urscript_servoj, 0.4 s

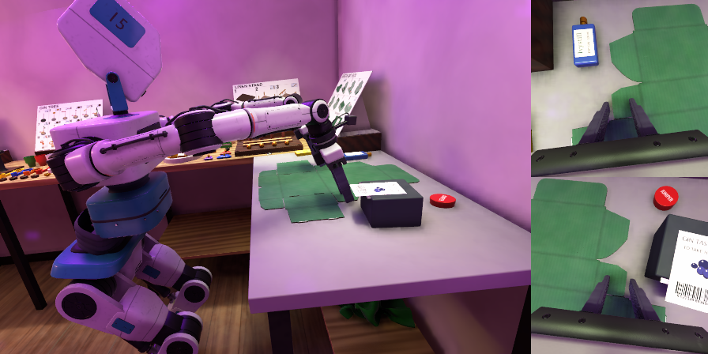R joints 102 14 -105 46 -80 70 -146, 707 -143 841, 34 7 -94, -2 -100 -8, 44. L joints 97 20 -93 47 90 -73 27, 713 193 841, 35 -9 -93, -1 -100 9, 44. Torso joints 202. Base. Camera 466 -877 1170, 2 95 -32, 99 -5 -10
servoj([1.7738, 0.2399, -1.8410, 0.7983, -1.3944, 1.2184, -2.5565]) # right
rq_move(168) # right
servoj([1.6872, 0.3554, -1.6198, 0.8153, 1.5736, -1.2784, 0.4702]) # left
rq_move(167) # left
set_torso([0.202])
set_base([0.000, 0.000, 0.0000])

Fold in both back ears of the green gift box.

servoj([1.7553, 0.2355, -1.8441, 0.7902, -1.3982, 1.2026, -2.5585]) # right
servoj([1.6872, 0.3489, -1.6694, 0.8050, 1.6115, -1.2434, 0.4652]) # left
set_torso([0.201])
set_base([0.000, 0.000, 0.0005])
